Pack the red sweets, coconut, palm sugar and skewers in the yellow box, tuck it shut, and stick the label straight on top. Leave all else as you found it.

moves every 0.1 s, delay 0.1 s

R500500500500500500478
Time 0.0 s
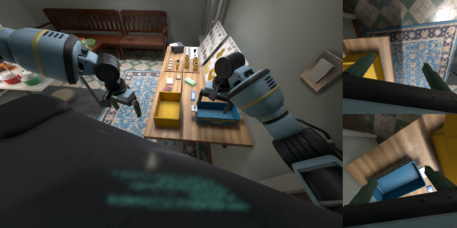C552 R551605342501600500407501538110e588574280 L452604338500600501407500537110e387517311

R499488507503492500500e504486504
R497469517507481500500e509465508
R496456523510474501500e511451509
R496454524510472501500e506455507
R496454524511472501500e499465506
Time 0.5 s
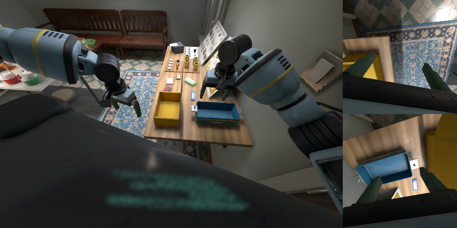C552 R550588352498599512400498503088e592557284 L452604338500600501407500537110e387517311

R494454525511472501500e495471505
R494453525511472501500
R494455524510472501500
R496466517508479500500
R498485507504491500500
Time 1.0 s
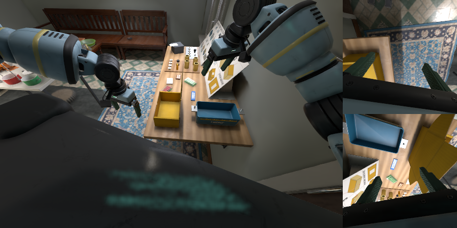C552 R547566363487596526410499457088e588544286 L452604338500600501407500537110e387517311

hold
hold
hold
R500500500
B500501499
B500503498
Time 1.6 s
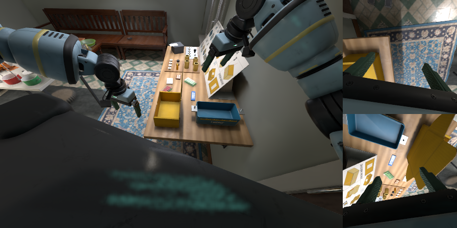C552 R547564364486595527412500453088e587542286 L452604338500600501407500537110e387517311

B500505496
B499506495
B499507494
B500509493
B500510492
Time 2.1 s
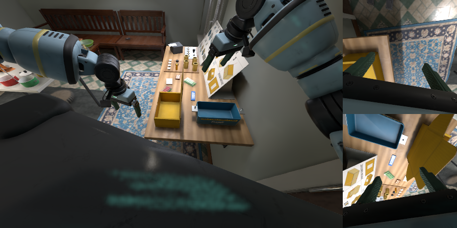C552 R547564364486595527412500453088e587542286 L452604338500600501407500537110e388517310

B499512491
B499513490
B499514489
B499515488
B499517486
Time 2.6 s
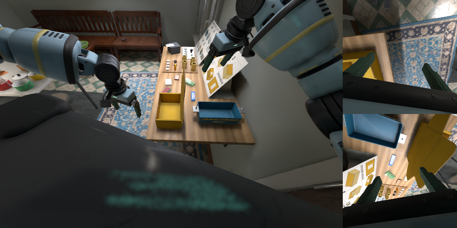C552 R547564364486595527412500453088e587542286 L452604338500600501407500537110e387517311

B499519485
B499520485
B499521484
B499522482
B499523481
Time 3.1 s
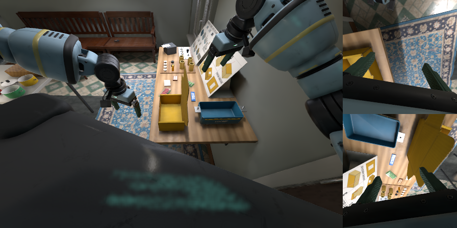C552 R547564364486595527412500453088e587542286 L452604338500600501407500537110e387517311

B499524481
B499526480
B498527479
B498528478
B499529477
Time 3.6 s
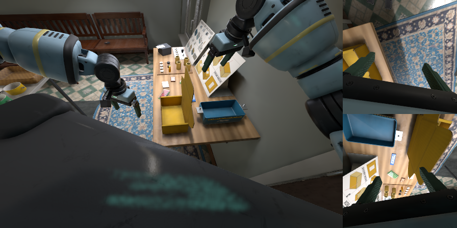C552 R547564364486595527412500453088e588542286 L452604338500600501407500537110e388517309

B499529476
B499530475
B498532475
B498533474
B498534474
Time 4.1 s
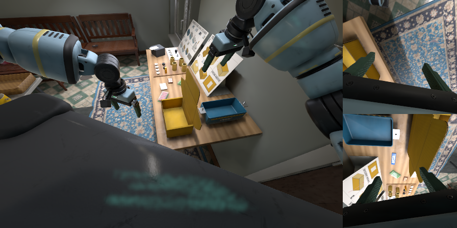C552 R547564364486595527412500453088e587542286 L452604338500600501407500537110e387517311

B499534473
B499535472
B499536471
B498536471
B498537471
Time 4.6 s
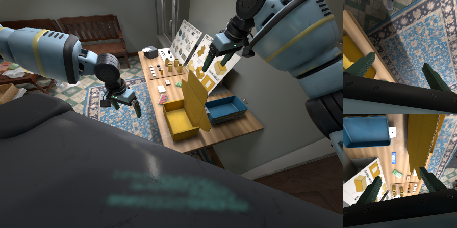C552 R547564364486595527412500453088e587542286 L452604338500600501407500537110e387517311

B498537471
B499538470
B499539469
B498540469
B498539469
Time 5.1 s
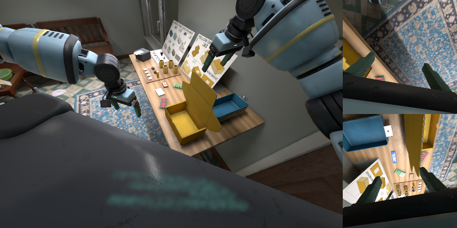C552 R547564364486595527411500453088e588542287 L452604338500600501407500537110e388517309

B498540468
B499540468
B499540468
B498540468
B498541468
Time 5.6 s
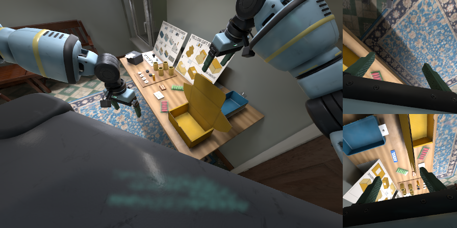C552 R547564364486595527412500453088e588542286 L452604338500600501407500537110e389517309

B498541468
B499541468
B499540467
B498540468
B498541468
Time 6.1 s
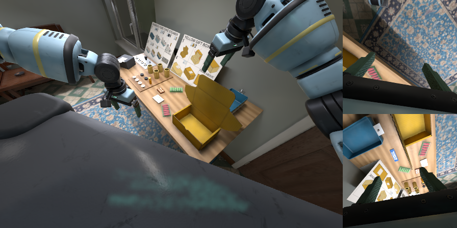C552 R547564364486595527412500453088e588542287 L452604338500600500407500537110e389517308

B498540468
B499540468
B499540469
B498539469
B498538469
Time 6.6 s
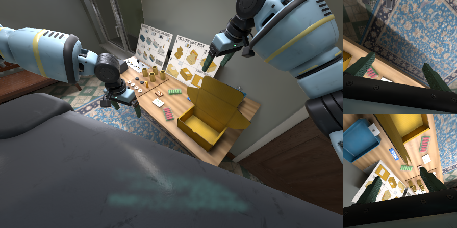C552 R547564364486595527411500453088e588542286 L452604338500600501407500537110e388517309

B499538470
B499538470
B498538470
B498537470
B498536471
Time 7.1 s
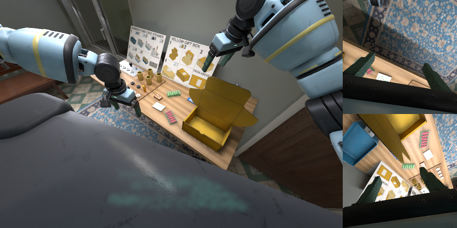C552 R547564364486595527411500453088e587542286 L452604338500600500407500537110e388517311

B499535472
B499535473
B498534474
B498533474
B499532474
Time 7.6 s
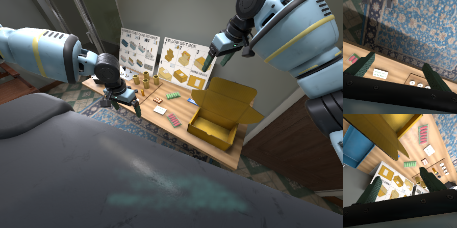C552 R547564364486595527412500453088e588542286 L452604338500600500407500537110e388517309

B499531475
B498530476
B498530477
B499529478
B499527478
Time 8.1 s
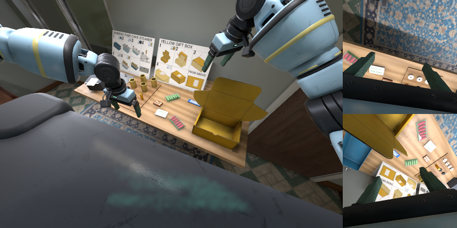C552 R547564364486595527412500453088e588542287 L452604338500600501407500537110e388517309

B499526479
B499525480
B499524481
B498522482
B498521483
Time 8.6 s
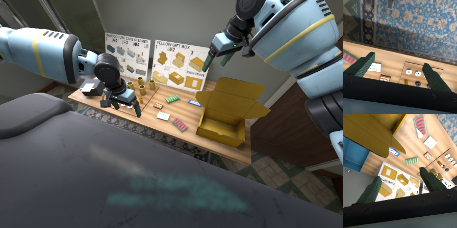C552 R547564364486595527411500453088e588542286 L452604338500600501407500537110e388517310

B499520484
B499519485
B499518486
B499516487
B499515488
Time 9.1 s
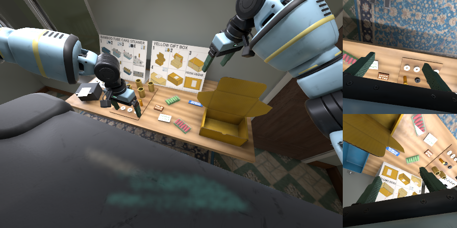C552 R547564364486595527411500453088e587542286 L452604338500600501407500537110e388517311

B499514489
B500512491
B500511492
B499509493
B499508493
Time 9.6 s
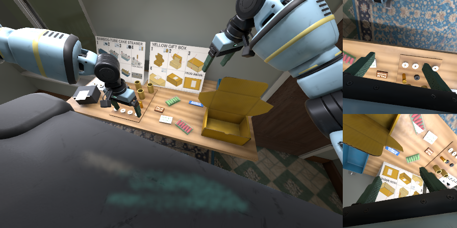C552 R547564364486595527411500453088e587542286 L452604338500600501407500537110e388517310

B500506495
B500505496
B500504497
hold
hold
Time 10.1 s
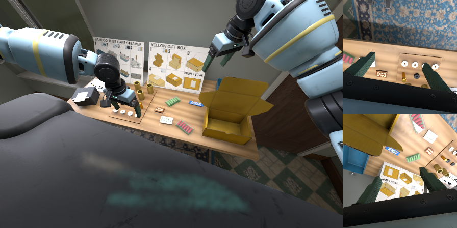C552 R547564364486595527412500453088e587542286 L452604338500600501407500537110e387517310

hold
hold
hold
hold
hold
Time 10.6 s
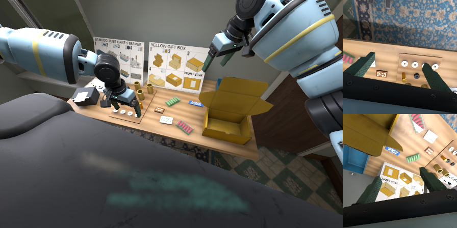C552 R547564364486595527412500453088e587542286 L452604338500600501407500537110e387517311

hold
L498500501
L496499503
L494499504501499499500e495500495
L492499504e493500494
L490499505501499499500e492501493
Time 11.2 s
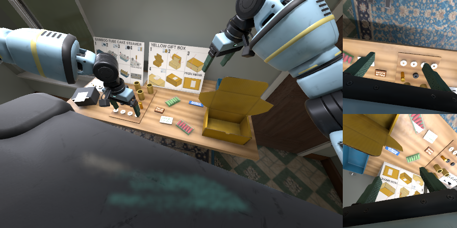C552 R547564364486595527411500453088e587542286 L451604339501600501407500537110e386517310

L488499505e491503493
L487498506501499499500e490503491
Re500499499 L486500506501498498500e489504489
L486500506501498498500e489505488
L485501506501499498500e488509488
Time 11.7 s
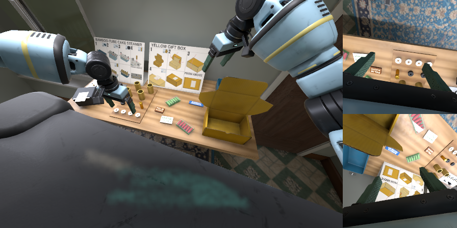C552 R547564365486595527412500453088e587542287 L445604343504600503406502535110e381519305

L485501506501500497500e487512487
L486502506501500496500e488511487
L487504504501500496500e490511488
L489507503500500496500e489515489
L491508504500501495500e490520490
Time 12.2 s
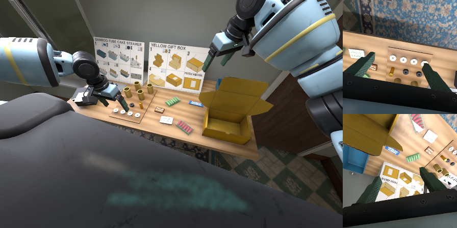C552 R547564364486595527412500453088e587541286 L436604345510599504406508534110e374525297

L494508504500503494500e491520490
L497511501500504494500e493522491
L500512501500504494500e492524495
Re500501501 L504512502500505494500e495525496
L509515501500506493500e498526500
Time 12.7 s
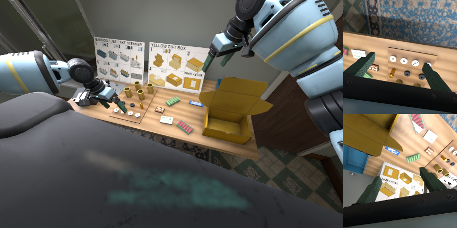C552 R547564365486595527411500453088e587542287 L434611348522597503410519540110e368541293

L514514502501508493500e500525502
L517511503501509493500e502526503
L521514501501510493500e506529507
L525513502501512493500e508522511
L528508504502513494500e510519513
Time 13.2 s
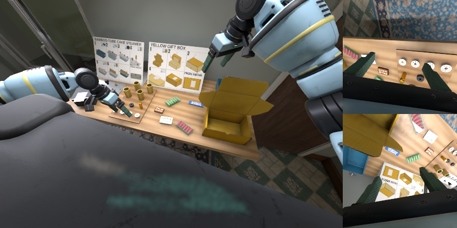C552 R547564363486595527411500454088e587542286 L441617346534594499420529553110e369551293

L530511501502514495500e513521516
L532509502503515495500e514518517
L533506502504515495500e516514519
L532503502504515496500e517511519
L532502502504516497500e519508521
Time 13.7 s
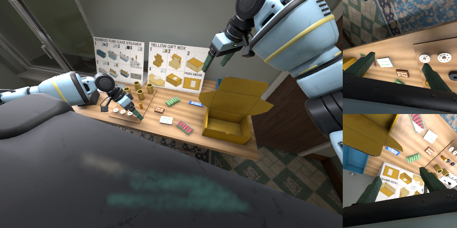C552 R547564364486595527412500453088e587542286 L459622348543590493441533574110e376562303

L532501502505517498500e520504522
L530501502505517499500e521502521
L528499502506516500500e520499520
L526497502506515500500e520495520
L523498501506515501500e520494519
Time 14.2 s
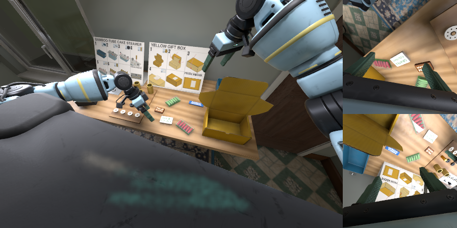C552 R547564364486595527412500453088e587542286 L477623350542590488471526592110e390564317

L521496504507515502500e520491518
L519496504507514502500e519489517
L516497503506513503500e518489515
L513496504506512503500e517488513
L511495505506511503500e515487511
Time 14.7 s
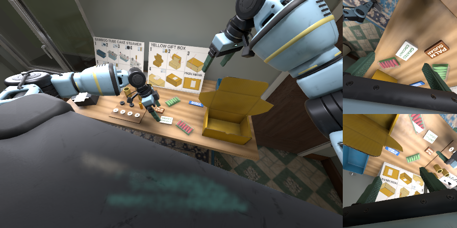C552 R547564364486595527411500453088e587541286 L488621351534593488497514599110e400558325

L509496505505510503500e514488510
L508496505505509503500e513488509
L506495505505508503500e511488507
L505496505504507503500e510489506
L503497504504505503500e508491504
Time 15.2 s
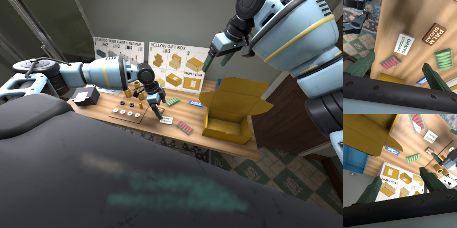C552 R547564364486595527411500453088e587542286 L492618353528596492513505599110e406552329

L503497503503504502500e506493503
L502497503502503501500
L501499502501502501500
L500500501501502501500
hold
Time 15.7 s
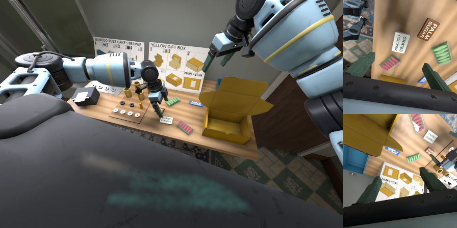C552 R547564364486595527412500453088e587542286 L493617355524597495520501598110e409549331

L500500500
hold
hold
R486517493499495498500 L500500500500500500470
R473534485498490497500
R473543481497489497500
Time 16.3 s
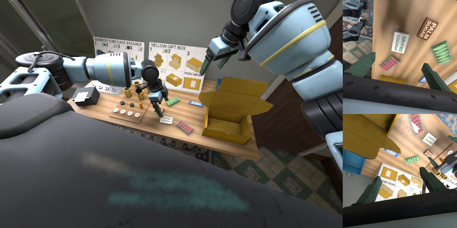C552 R543569362486596525414501449088e586543286 L493617356524597495521500598100e409549331

R480544479496491497500
R485546477495493496500
R488547476495494496500
R488547476495494497500e503524495
R488547477495493497500
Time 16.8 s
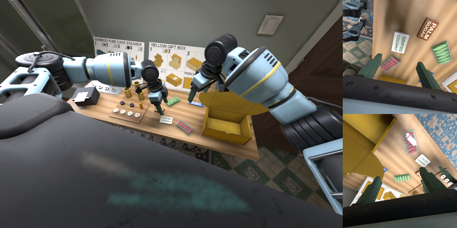C552 R532597349490598515424502435088e587561285 L493617356524597495521500598080e409549331

R487547479495493497500
R486544481495493498500
R491528489
R497509497499499500500
hold
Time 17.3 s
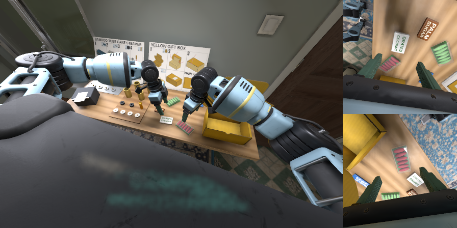C552 R527615341492599508430500429088e585570283 L493617355524597495521500598080e409549331

hold
R500501500 L500502499
R500509499499500500500e499515501 L500510499499500500500e499520501
R499521498498500501500e498536504 L500521498498500501500e497545503
R499529498e499548506 L499529498e496559504
R500524501e499546506 L500524501e496557502
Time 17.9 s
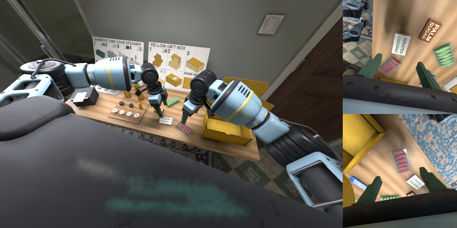C552 R525618335491599505430497429088e582580279 L491621350522597492521503598080e407562328

R501516502e498538506 L500516502e497549501
R501512501501500499500e497535506 L500512501501500499500e499545501
R501504502502500499500e496527506 L501504502502500499500e500537500
R500496502502500499500e496512503 L501497502e502521499
hold
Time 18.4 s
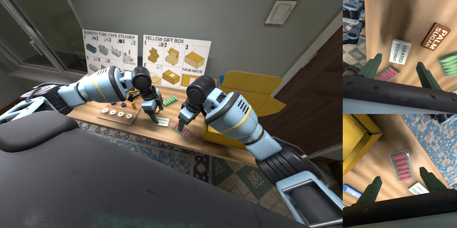C552 R521613327492599507430499429088e578583272 L487615341523597494521501598080e402570318

hold
hold
hold
R495517501e501499501
R490531502499501500488e498502500
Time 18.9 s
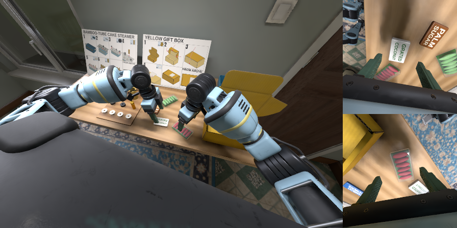C552 R521613327492599508430500429088e577583272 L487614341524597495521500598080e403571318

R490532503e494507498
R492527503500501500500 L501503499
R495524502 L504519496
R497519501501500500460 L507535493500499500488
R499511500500500500460 L507536494
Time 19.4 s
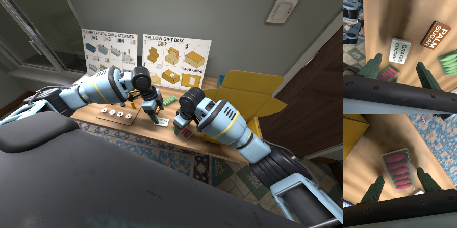C552 R517627328493600507429500430076e574586271 L488618341524597495521500598080e403573318

R500504500500500500460 L506527497500500500460
R500503500500500501490 L504515499500500500460
R500503500499500501490 L501506500500500500460
R500503500499500501490 L501506499500500500490
L501506499500500500490
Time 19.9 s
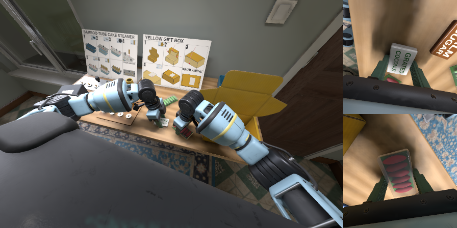C552 R517629329493599507429500430057e574587271 L491628340523597496520499598048e405577317

L501506499499500500490
R500500499
R501484498
R503465498 L500503499
R504455498e509476511 L497490500
R506455497499502499500e515464514 L493473501
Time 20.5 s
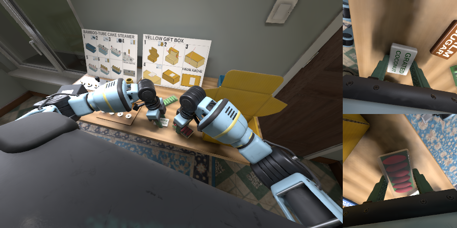C552 R517622328492599507429499430057e575585272 L491628339523597496520500598048e405577317

R516456495495514496500e516455515 L491461502
R528461493491526493500e517453512 L493463500500499500500
R540471493491529494500e528459503 L510474498500491500500
R550482493495528497500e540465493 L528485495500483500500
R555491493498526498500e546470485 L537490493500480500500
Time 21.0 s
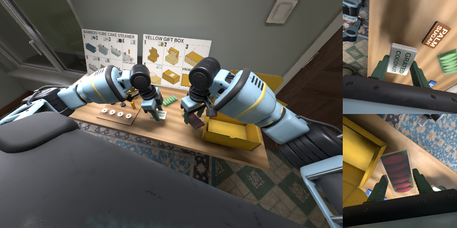C552 R532599324501600498408500460057e592560276 L491612339524597497510500599048e407572320

R556495493499524499500e545477479 L538489493500480500500
R555500493500523500500e542491475 L535491492500479500500
R554502495502522501500e538500472 L535490493501479500500
R554506497503520501500e535505471 L536491493500479500500
R553508499505519500500e531505471 L536490494500479500500
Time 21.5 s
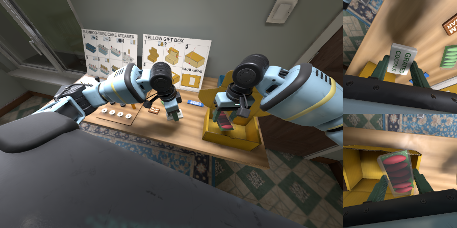C552 R562598321500600499400500504057e613555262 L511606335523597507471500596048e427574326

R546514505507517499500e523507475 L535491493500479500500
R536515510508513498500 L533490493501481500500
R520512508505507499500 L520495495500488500500
hold
hold
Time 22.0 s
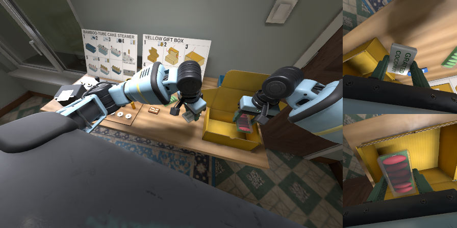C552 R581605323502600509404499527057e620558254 L526602332520597514443500582048e442573327

R499499500
R500503499
R500519499501500500500
R499537498
R498544498
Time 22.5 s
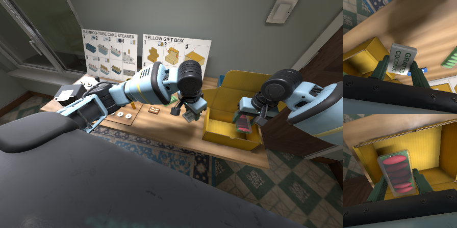C552 R581608323502599510404500527057e621559253 L526602332520597514443500582048e442573327

R498542498501500499500
R499532499e497512498
R500523499500500500514e498507499
R500511500
hold
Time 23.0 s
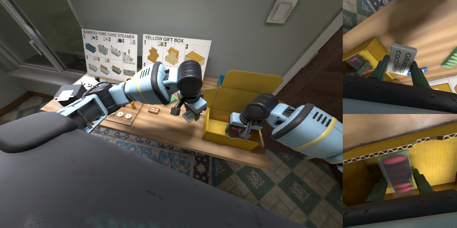C552 R580627323503599511404500527064e619568252 L526602332520597514443500582048e442573327

hold
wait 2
R500497500
R500484500
R500469500
R500463500
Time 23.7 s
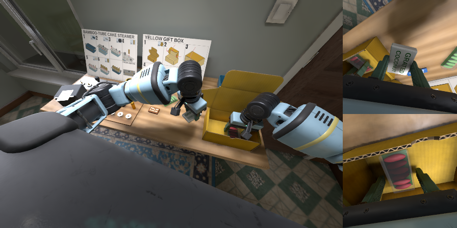C552 R580623322503599511404500527071e619567252 L526602332520597514443500582048e442573327

R500463500 L503499500500498500500
R500463500 L520493499500491501500e524492502
R502464499500498500465 L538486497500484501500e543478503
R513470494501485499500 L546485493500480501500e551475500
R523476489503471499500 L546489490500477501500e551475495
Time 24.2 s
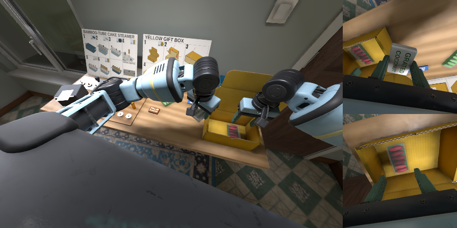C552 R581603322503599511403500522057e621559253 L538598331516597517430499571048e452569327

R527479487502464500500 L545499488499475501500e551483489
R526475489501463500500 L545505490500474500500e550492482
R524476491500464500500 L541518498501476499500e543502479
R524474493500463500500 L535526506503480497500
R524475496500463500500 L520537506502489498500
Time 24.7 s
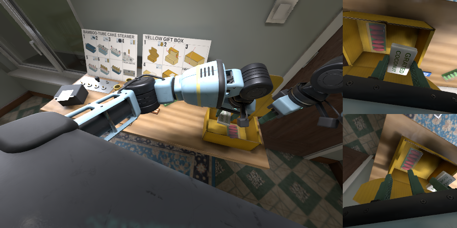C552 R595590316494599513410500456036e630551242 L561601327506597522405499532048e480561320

R524476499499464501500e502486497 L506544502
R523479502499466501500 L499547501
R521482505500468500500 L498543501
R521487508501470499500 L499535500
R519490509502474499500 L500523500500500499515
